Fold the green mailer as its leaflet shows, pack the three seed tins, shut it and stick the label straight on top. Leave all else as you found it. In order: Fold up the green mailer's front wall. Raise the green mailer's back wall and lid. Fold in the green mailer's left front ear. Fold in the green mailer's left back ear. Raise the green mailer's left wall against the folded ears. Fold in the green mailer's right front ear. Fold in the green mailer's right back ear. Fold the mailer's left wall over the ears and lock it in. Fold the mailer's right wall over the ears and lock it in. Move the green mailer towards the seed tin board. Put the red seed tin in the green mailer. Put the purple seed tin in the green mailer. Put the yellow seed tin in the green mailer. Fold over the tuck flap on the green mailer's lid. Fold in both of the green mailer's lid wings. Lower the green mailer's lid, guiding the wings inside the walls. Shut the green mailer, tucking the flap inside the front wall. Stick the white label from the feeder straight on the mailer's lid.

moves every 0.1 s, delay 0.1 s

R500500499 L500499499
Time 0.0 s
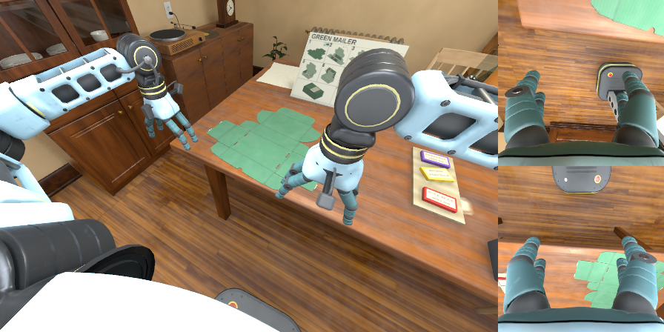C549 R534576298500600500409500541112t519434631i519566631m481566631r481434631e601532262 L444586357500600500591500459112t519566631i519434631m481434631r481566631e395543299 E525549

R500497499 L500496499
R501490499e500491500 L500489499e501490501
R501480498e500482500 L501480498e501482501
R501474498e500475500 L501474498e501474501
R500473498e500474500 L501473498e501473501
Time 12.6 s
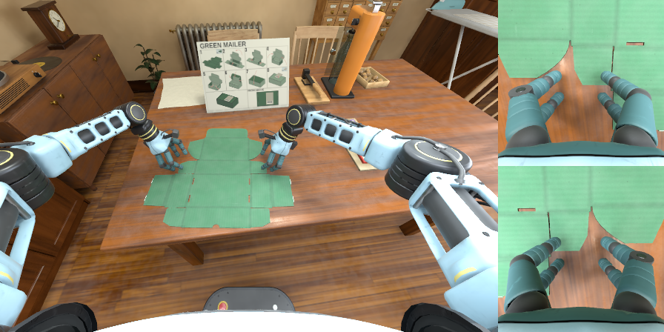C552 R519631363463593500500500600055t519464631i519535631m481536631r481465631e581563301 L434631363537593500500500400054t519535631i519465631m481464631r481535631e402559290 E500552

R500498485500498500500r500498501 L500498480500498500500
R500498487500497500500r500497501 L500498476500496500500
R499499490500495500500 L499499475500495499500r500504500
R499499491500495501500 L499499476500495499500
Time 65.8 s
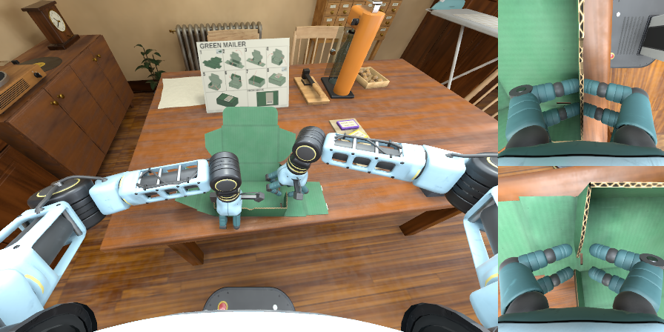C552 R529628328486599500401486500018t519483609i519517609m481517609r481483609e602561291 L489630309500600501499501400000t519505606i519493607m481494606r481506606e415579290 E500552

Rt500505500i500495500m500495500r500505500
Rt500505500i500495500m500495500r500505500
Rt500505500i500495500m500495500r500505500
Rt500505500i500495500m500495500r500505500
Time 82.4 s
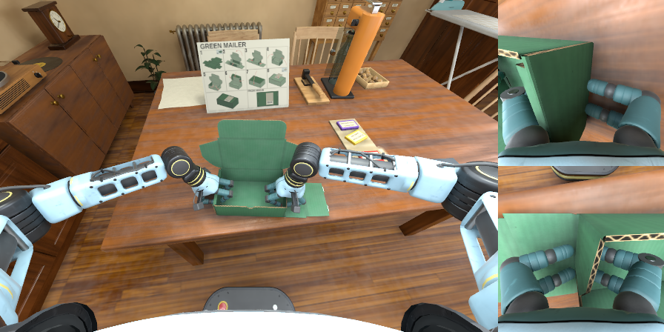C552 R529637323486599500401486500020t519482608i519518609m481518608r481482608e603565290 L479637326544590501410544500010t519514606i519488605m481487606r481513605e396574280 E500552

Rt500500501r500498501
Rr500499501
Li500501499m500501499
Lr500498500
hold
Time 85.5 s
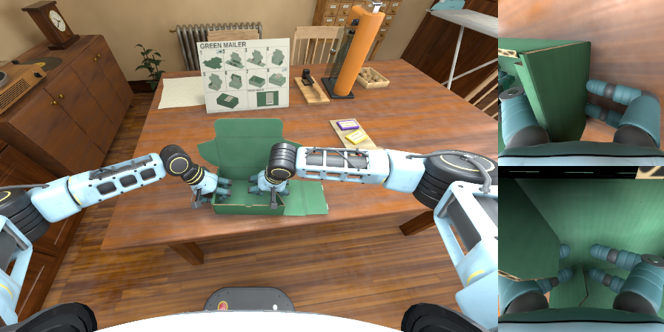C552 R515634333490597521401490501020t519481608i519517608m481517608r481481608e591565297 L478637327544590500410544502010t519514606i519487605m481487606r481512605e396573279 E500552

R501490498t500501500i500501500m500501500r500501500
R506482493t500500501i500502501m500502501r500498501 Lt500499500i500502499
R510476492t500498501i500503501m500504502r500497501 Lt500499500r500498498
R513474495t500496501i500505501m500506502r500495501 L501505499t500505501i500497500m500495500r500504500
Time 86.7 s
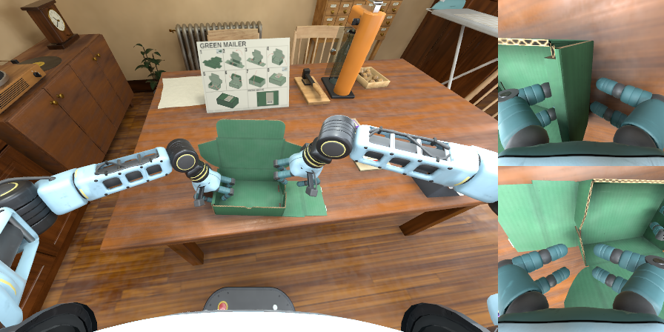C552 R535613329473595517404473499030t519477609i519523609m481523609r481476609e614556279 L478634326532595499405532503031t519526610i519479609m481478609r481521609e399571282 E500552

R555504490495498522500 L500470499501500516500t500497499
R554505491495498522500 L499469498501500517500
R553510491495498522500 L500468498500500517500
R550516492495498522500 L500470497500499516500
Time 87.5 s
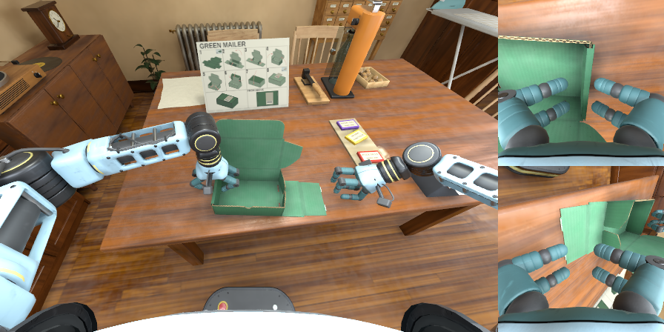C552 R568621324428570503430428501030t519477609i519523609m481523609r481476609e627555253 L477617325500600500400500495030t519523609i519477609m481477609r481523609e407563293 E500552

R507519498500500503500 L504497492500476500500
L505497491500476500500
L505498490500476499500
L506498489500476499500
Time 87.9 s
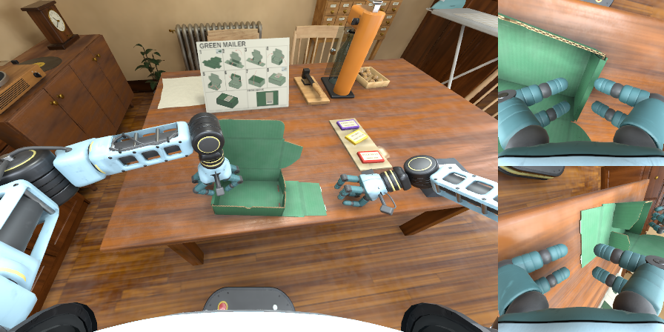C552 R572629324423564502436423501030t519477609i519523609m481523609r481476609e626558255 L479616323499600500405499467030t519523609i519477609m481477609r481523609e408563293 E500552

L507498489500476500500
L507498488500476500500
L508498487500477500500
L508499486500477500500
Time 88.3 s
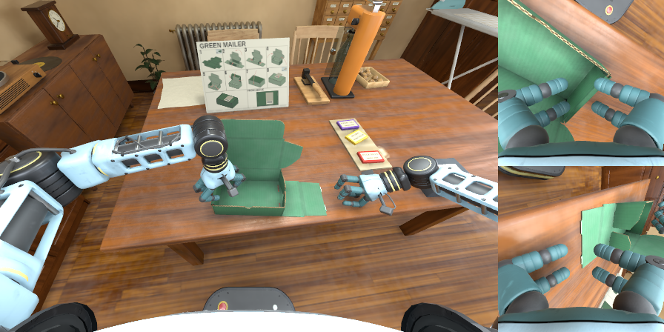C552 R572629324423564502436423502030t519477609i519523609m481523609r481476609e626558255 L482616319499600500419500442030t519523609i519477609m481477609r481523609e410564294 E500552

L508500487500476500500
L508501487500476499500
L507502488500476499500
L506503488500477499500
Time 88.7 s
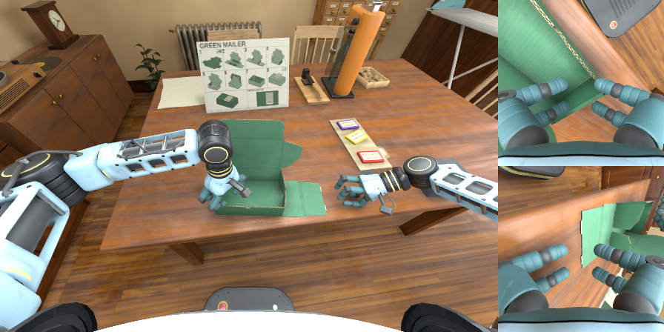C552 R572629324423564502436423502030t519477609i519523609m481523609r481476609e626558255 L485616315499600500438500421030t519523609i519477609m481477609r481523609e411566294 E500552

L505504489500477500500e504503501
L505504490500476500500
L504504492500476500500
L503505492500476500500
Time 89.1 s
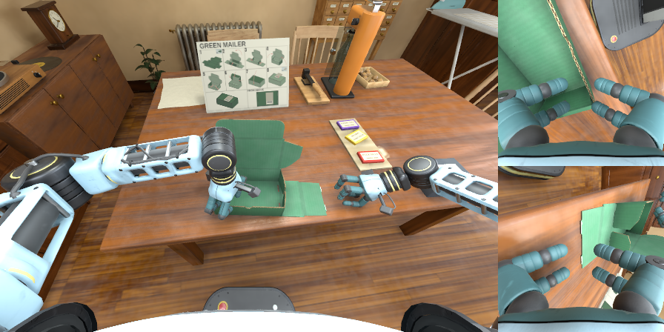C552 R572629324423564502436423502030t519477609i519523609m481523609r481476609e626558255 L487617312499600500463500407030t519523609i519477609m481477609r481523609e413567294 E500552

L502504493500476500500
L502504494500478500500
L501502496500484500500
hold
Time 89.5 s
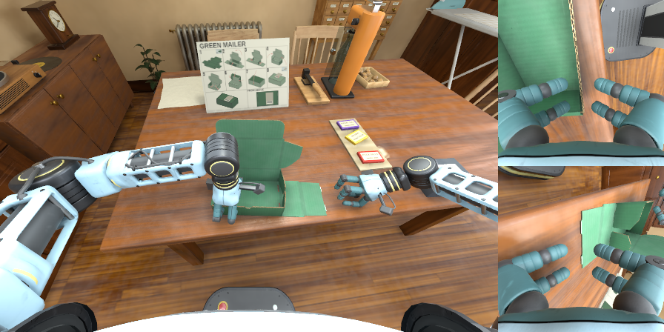C552 R572629324423564502436423502030t519477609i519523609m481523609r481476609e626558255 L488618309499600500490500400030t519523609i519477609m481477609r481523609e414570294 E500552

hold
hold
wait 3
R499498498 L498499498
hold
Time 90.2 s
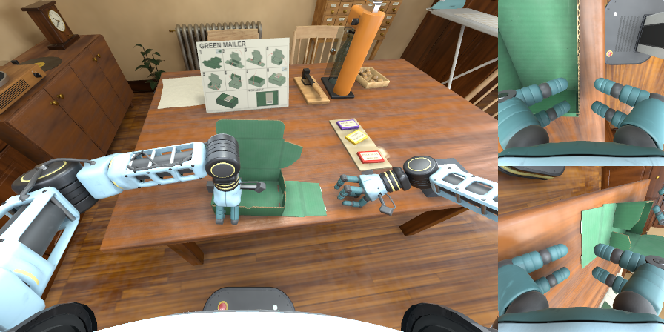C552 R572629324423564502436423502030t519477609i519523609m481523609r481476609e626558255 L488619309499600500498500400030t519523609i519477609m481477609r481523609e414570294 E500552

hold
L499500499
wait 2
R498499499 L497504501t500495500i500505500m500505500r500495500
R497499500 L494509503500501500500
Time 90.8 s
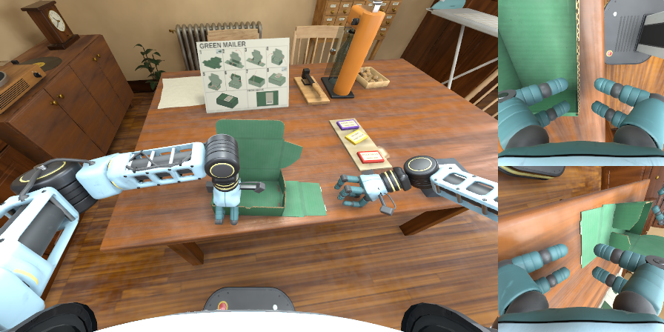C552 R572629323423564502436423502030t519477609i519523609m481523609r481476609e626558255 L488619309499600500497500400030t519523609i519477609m481477609r481523609e414570294 E500552

L494514503t500495500m500505500r500495500
R497499500 L496515502t500495500i500505500m500505500r500495500
R498499500500501500500 L498516500t500495500i500505500m500505500r500495500
R498499500 L499515500t500495500i500505500m500505500r500495500
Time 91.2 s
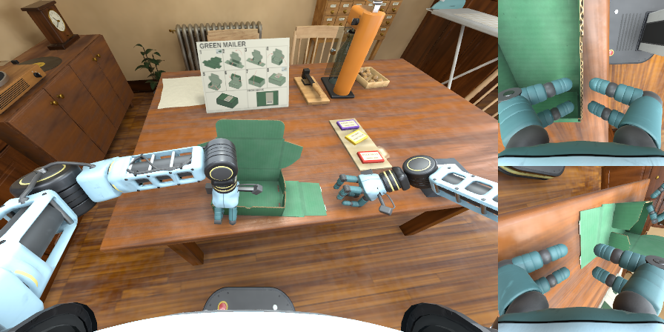C552 R572628324423564502436423502030t519477609i519523609m481523609r481476609e626558255 L487623310499600499497499400017t519516609i519483609m481483609r481516609e413572293 E500552

R498499500 L499515500t500495500i500505500m500505500r500495500
R497499499 L499515499t500495500i500505500m500505500r500495500
L499511499t500495500i500505500m500505500r500495500
Lt500495500i500505500m500505500r500495500
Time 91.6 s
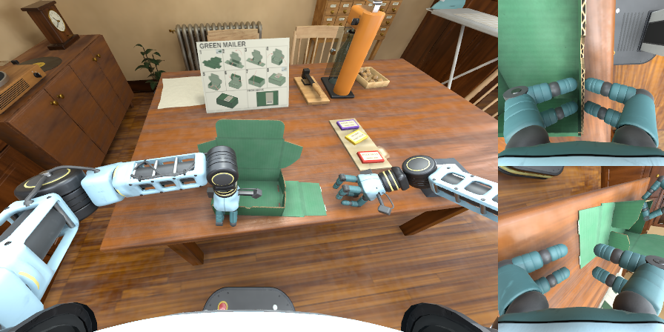C552 R571628324423564503436423502030t519477609i519523609m481523609r481476609e626558255 L487629310499600499497499400006t519510609i519488609m481489609r481511609e413574292 E500552

Lt500495500i500505500m500505500r500495500
L499499499500500498500t500500499i500502500m500501500r500499500
L497497500500500493500t500495495i500507494m500507494r500493494
L495494500500500488500t500490490i500514486m500515486r500486486
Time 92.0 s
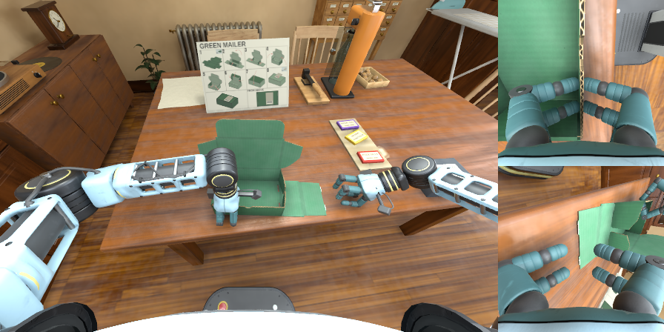C552 R571628324423564503436423502030t519477609i519523609m481523609r481476609e626558255 L487629310500600500496500400000t519508610i519491610m481492610r481508610e413574292 E500552

L493492499500500484500t500487488i500519481m500519481r500481481
R499499499 L493492499500500482500i500517483m500518483r500483484
L492492499499500481500t500489490i500517484m500517484
L492493499499500481500
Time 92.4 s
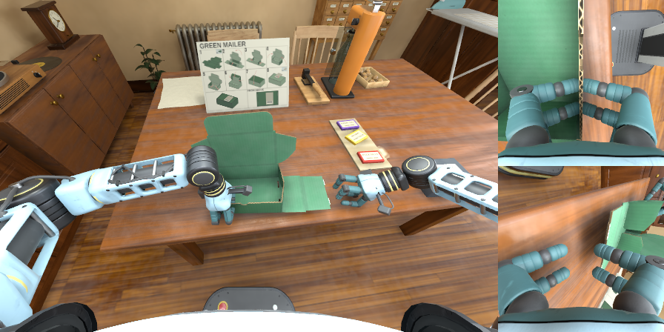C552 R571628324423564503436423502030t519477609i519523609m481523609r481476609e626558255 L485627310518598500497500400000t519506607i519493607m481494607r481506607e404574286 E500552

L492493500499500481500
L492494500499500482500
L494496500
L496497499500500494500
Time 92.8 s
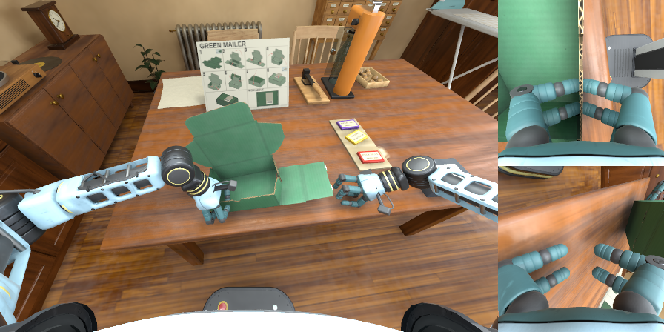C552 R571628324423564503436423502030t519477609i519523609m481523609r481476609e626558255 L483625310539592498497500400000t519506607i519493607m481494607r481506607e395574277 E500552

hold
L499499499500500499500
hold
hold
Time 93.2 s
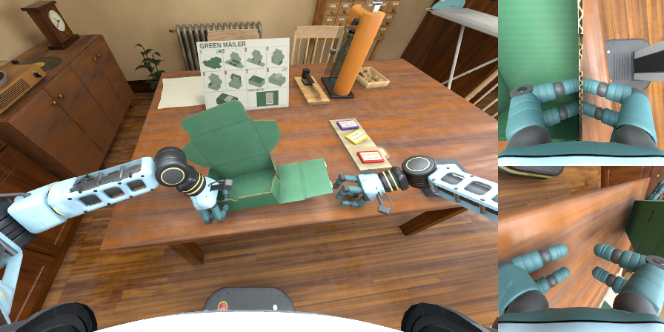C552 R571628324423564503436423502030t519477609i519523609m481523609r481476609e626558255 L483624310542591498496500400000t519506607i519493607m481494607r481506607e392573275 E500552

R485499500
R470499500
R458499500
R457499500500499500500t500496502i500504502m500504502r500497502 L500500499
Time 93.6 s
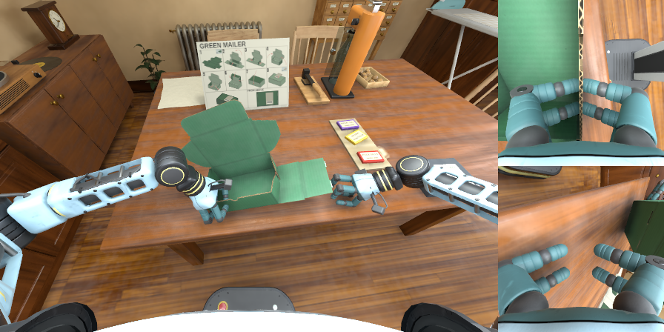C552 R565628324423564503436423502030t519477609i519523609m481523609r481476609e626559256 L483624310542591498496500400000t519506607i519493607m481494607r481506607e392573275 E500552

R467497500500499501500t500495504i500505504m500505504r500495504 L503502499500500506500e508498511
R478494500500500502500m500505503 L505504499501500512500
R487493500500500503500i500503502r500497502 L507505499501500516500
R491493500500500503500t500499500 L508506499501500518500
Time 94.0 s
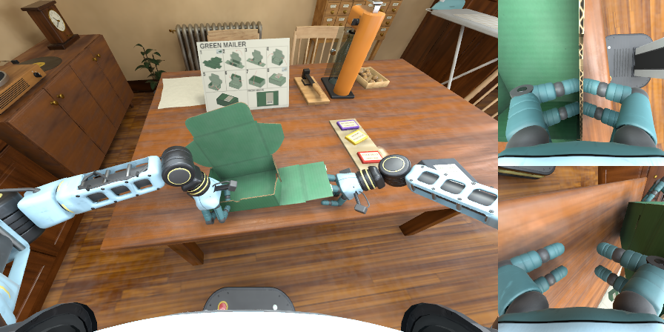C552 R555628324423563502437423502039t519472613i519527612m481527612r481472612e625561259 L484625310534594498496500400000t519506607i519493607m481494607r481506607e395573278 E500552

R491492499501500503500 L507506499501500518500
R491492499501500503500 L507507499501500519500
R490492499501500503500 L506507499501500519500t500489492
R491492500500500503500e499499504 L506508499501500518500
